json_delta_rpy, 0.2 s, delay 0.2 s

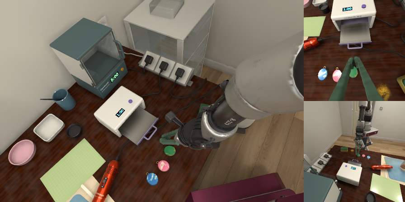R 379 -406 838, 39 -32 -86, -64 -77 0, 0. Camera 407 -163 1503, -2 -54 -84, -98 19 -10

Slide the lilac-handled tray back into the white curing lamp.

{"arm": {"position": {"x": 1.5, "y": 0.2, "z": 0.0}}}
